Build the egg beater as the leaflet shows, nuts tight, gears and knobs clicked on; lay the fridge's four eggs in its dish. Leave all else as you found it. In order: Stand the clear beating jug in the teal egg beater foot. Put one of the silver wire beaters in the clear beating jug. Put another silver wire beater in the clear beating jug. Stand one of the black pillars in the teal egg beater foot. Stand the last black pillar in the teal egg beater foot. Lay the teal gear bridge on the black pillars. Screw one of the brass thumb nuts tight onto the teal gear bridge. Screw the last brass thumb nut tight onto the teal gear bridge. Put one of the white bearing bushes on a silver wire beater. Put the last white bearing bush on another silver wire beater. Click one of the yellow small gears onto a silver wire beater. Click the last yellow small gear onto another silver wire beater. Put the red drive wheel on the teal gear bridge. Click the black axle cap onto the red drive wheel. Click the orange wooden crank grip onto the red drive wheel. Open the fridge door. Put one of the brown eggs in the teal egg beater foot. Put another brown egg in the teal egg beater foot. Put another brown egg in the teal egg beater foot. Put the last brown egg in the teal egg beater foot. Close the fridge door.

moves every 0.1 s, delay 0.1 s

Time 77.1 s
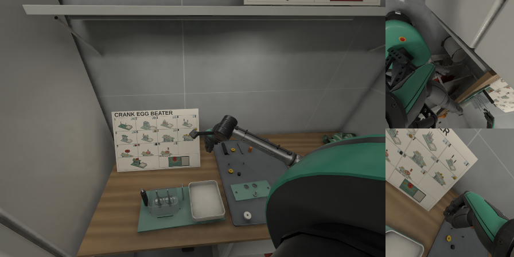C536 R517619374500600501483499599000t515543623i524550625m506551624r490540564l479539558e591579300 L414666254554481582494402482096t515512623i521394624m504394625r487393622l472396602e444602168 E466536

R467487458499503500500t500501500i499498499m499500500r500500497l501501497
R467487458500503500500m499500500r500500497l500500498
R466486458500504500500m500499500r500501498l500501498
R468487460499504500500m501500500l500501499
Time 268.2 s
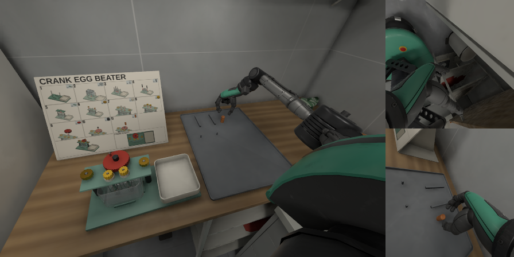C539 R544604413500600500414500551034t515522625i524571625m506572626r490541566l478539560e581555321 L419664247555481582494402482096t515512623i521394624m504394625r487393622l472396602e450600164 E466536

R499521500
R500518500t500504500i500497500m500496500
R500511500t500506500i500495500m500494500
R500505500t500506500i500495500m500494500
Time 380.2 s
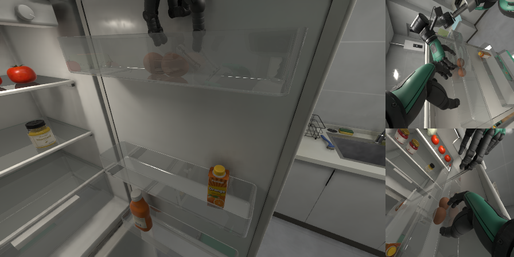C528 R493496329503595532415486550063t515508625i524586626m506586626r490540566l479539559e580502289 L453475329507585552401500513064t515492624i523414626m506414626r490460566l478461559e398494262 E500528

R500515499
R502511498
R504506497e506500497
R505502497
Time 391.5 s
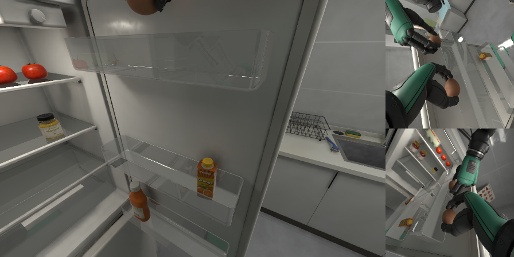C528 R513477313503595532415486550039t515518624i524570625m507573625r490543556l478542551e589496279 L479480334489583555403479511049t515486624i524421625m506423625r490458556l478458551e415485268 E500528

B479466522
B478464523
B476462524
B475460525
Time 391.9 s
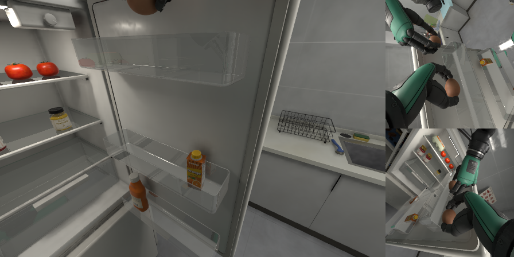C528 R513477313503595532415486550039t515518624i524570625m507573625r490543556l478542551e591496279 L479480334489583555403479511049t515486624i524421625m506423625r490458556l478458551e417485266 E500528

B475459526
B474458527
B473457528
B472455528
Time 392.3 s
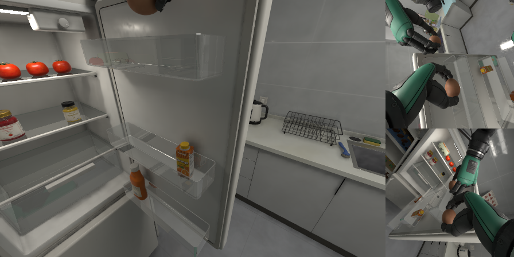C528 R513477313503595532415486550039t515518624i524570625m507573625r490543556l478542551e589496280 L479480334489583555403479511049t515486624i524421625m506423625r490458556l478458551e415485268 E500528

B472455528
B472455528
B473456528
B473456528
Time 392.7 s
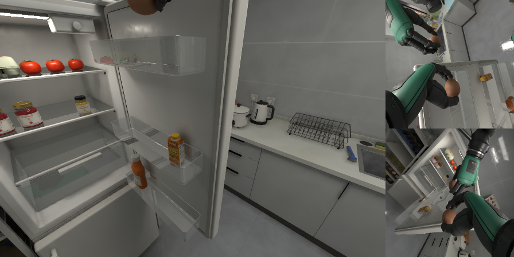C528 R513477313503595532415486550039t515518624i524570625m507573625r490543556l478542551e589496280 L479480334489583555403479511049t515486624i524421625m506423625r490458556l478458551e415485268 E500528

B473456528
B474457527
B475459526
B475461525
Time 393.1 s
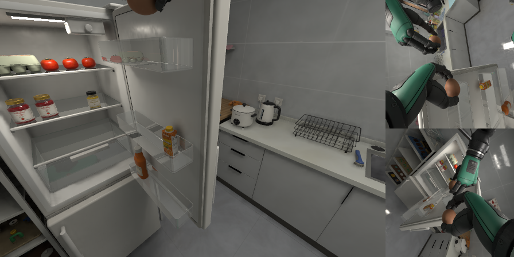C528 R513477313503595532415486550039t515518624i524570625m507573625r490543556l478542551e589496280 L479480334489583555403479511049t515486624i524421625m506423625r490458556l478458551e415485268 E500528

L500500501 B476462524
B477464523
Lt502488499i498506500m500507498r500499500 B479466522
B480468520
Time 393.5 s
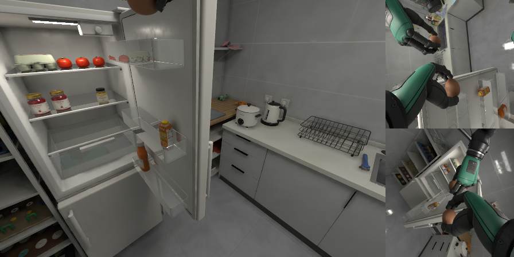C528 R513477313503595532415486550039t515518624i524570625m507573625r490543556l478542551e590496279 L480480334489583555403479511049t515486624i524421625m506423625r490458556l478458551e416485267 E500528

B482471518
B484474516
B486477515
B487480513
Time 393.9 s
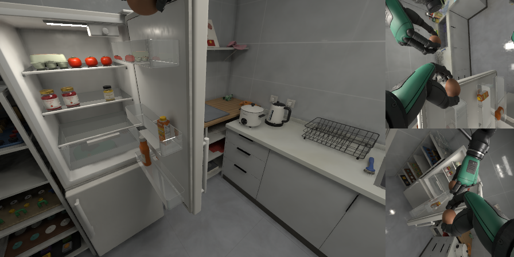C528 R513477313503595532415486550039t515518624i524570625m507573625r490543556l478542551e589496280 L480480334489583555403479511049t517486625i523421626m506423625r490457556l478458551e414485269 E500528

Lt499488498 B489484511
Rt501508499i500498499m499493498 B491487508
B494490506
B496493504
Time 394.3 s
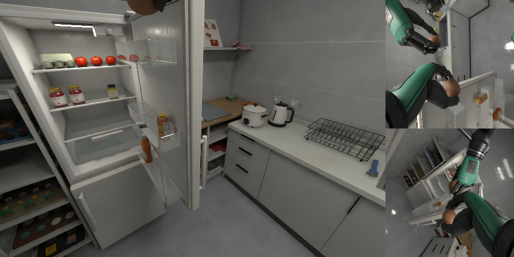C528 R513477313503595532415486550039t516518624i524570625m506573625r490543556l478542551e589496280 L480480334489583555403479511049t516486624i523421626m506423625r490457556l478458551e414485269 E500528

hold
B501497501
B504494501
B507488502
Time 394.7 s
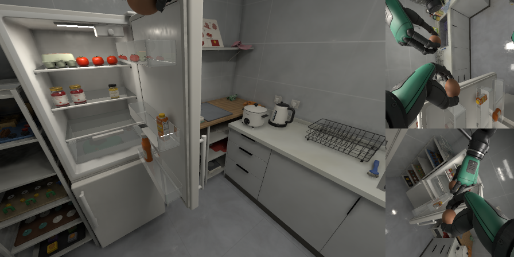C528 R513477313503595532415486550038t516518624i524570625m506573625r490543556l478542551e589496280 L480480334489583555403479511049t516486624i523421626m506423625r490457556l478458551e415485269 E500528

B510483502
Rt499508499 B514477503
B517472503
B521466504
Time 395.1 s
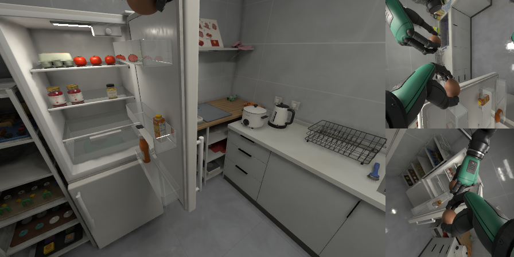C528 R513477313504595532415486550038t516518624i524570625m506573625r490543556l478542551e592496281 L479480334489583555403480511049t516486624i523421626m506423625r490457556l478458551e417485270 E500528

B523462505
B526458506
B528454506
Lt499488499i500505499 B531450506
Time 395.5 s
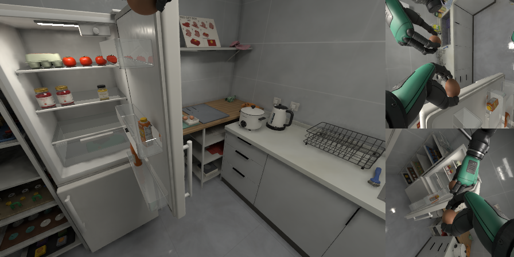C528 R513477313503595532415486550038t516518624i524570625m506573625r490543556l478542551e592496281 L480480334489583555403479511049t516486624i523421626m506423625r490457556l478458551e417485270 E500528

B533446507
B535443507
B537441507
B538439508
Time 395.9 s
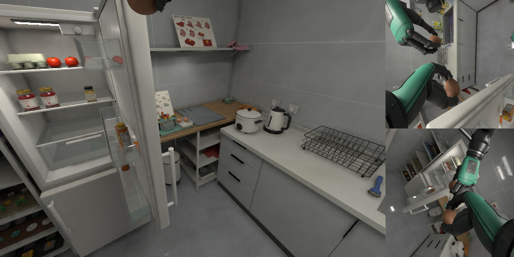C528 R513477313503595532415486550038t516518624i524570625m506573625r490543556l478542551e590496280 L479480334489583555403479511049t515487624i524422625m506423625r490457556l478458551e415485269 E500528

B539437508
Rt498508499 B540436508
B540435508
B540435509
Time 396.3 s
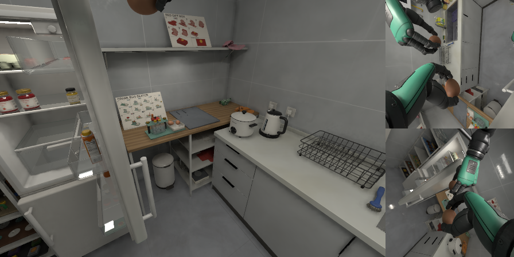C528 R513477313503595532415486550038t516518624i524570625m506573625r490543556l478542551e589496280 L479480334489583555403479511049t515487624i524422625m506423625r490457556l478458551e415485268 E500528

B540435509
B540435508
B539436508
B538438508
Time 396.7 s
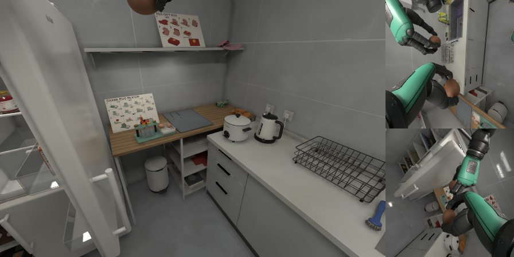C528 R513477313503595532415486550039t515518624i524570625m506573625r490543556l478542551e589496280 L480480334489583555403479511049t515487624i524422625m506423625r490457556l478458551e415485268 E500528

B537441508
B536443507
B534446507
B531449506
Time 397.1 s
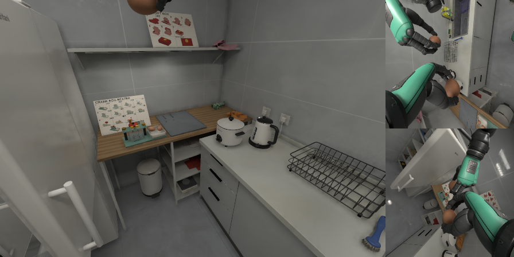C528 R513477313503595532415486550039t515518624i524570625m506573625r490543556l478542551e589496279 L480480334489583555403479511049t515487624i524422625m506423625r490457556l478458551e414485268 E500528

B529453506
Lt501487499 B526457505
L498499498500500500500 B524461505
L497499498 B521466504
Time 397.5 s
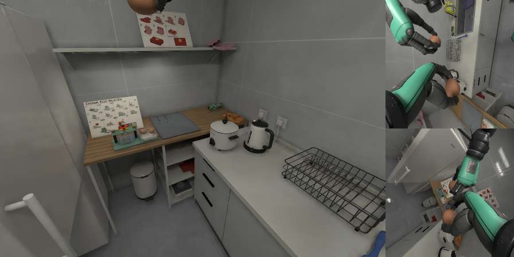C528 R513477313503595532415486550039t515518624i524570625m506573625r490543556l478542551e588496279 L480480334489583555403479511049t515486624i524421625m506423625r490457556l478458551e414485268 E500528

B518471504
B514476503
B511481502
Rt501508499i499499500m501493498 B508487502
